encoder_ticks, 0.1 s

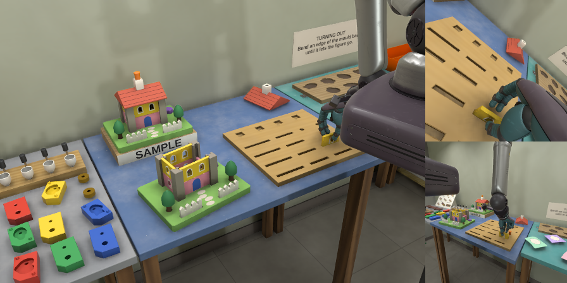R joints 35 69 -9 119 -29 -48 6, 375 -213 34, 0 0 -100, 97 -25 0, 24, tips 15 27 125, 24 66 126, 6 66 125, -10 40 66, -21 40 60. Torso joints 860. Base. Camera -181 748 671, 64 -56 -52, -67 -74 -4
2447,2835,1946,3400,1721,1502,2115,24,15,27,125,24,66,126,6,66,125,-10,40,66,-21,40,60,860,0,0,2048

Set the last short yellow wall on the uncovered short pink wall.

2446,2835,1946,3400,1722,1502,2115,21,15,30,125,24,63,126,6,64,125,-10,40,66,-21,40,59,860,0,0,2048
